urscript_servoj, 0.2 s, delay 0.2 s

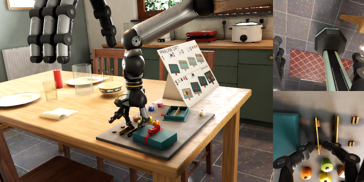R joints 87 32 -111 79 -66 0 147, 594 -221 33, 4 0 -100, 99 -16 3, 13, tips 0 -16 144, 23 100 131, 0 14 147, -23 100 131. L joints -26 138 50 123 -73 41 -109, 423 238 388, 0 0 -100, 0 -100 0, 126, tips 0 76 145, 23 -74 147, 0 -74 147, -23 -74 147. Torso joints 724. Base. Camera 172 562 424, 44 -85 -28, -89 -44 -7
servoj([1.5122, 0.5502, -1.9338, 1.3742, -1.1449, 0.0001, 2.5674]) # right
rq_move(229) # right
set_thumb([0.000, -0.016, 0.144]) # right
set_index([0.023, 0.100, 0.131]) # right
set_middle([0.000, 0.014, 0.147]) # right
set_ring([-0.023, 0.100, 0.131]) # right
servoj([-0.4505, 2.4172, 0.8656, 2.1449, -1.2703, 0.7183, -1.9034]) # left
rq_move(0) # left
set_thumb([0.000, 0.076, 0.145]) # left
set_index([0.023, -0.074, 0.147]) # left
set_middle([0.000, -0.074, 0.147]) # left
set_ring([-0.023, -0.074, 0.147]) # left
set_torso([0.724])
set_base([0.000, 0.000, 0.0000])

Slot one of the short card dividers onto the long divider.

rq_move(255) # right
set_thumb([0.000, -0.009, 0.145]) # right
set_index([0.023, 0.103, 0.129]) # right
set_middle([0.000, 0.006, 0.147]) # right
set_ring([-0.023, 0.103, 0.129]) # right
set_base([0.000, 0.000, 0.0002])
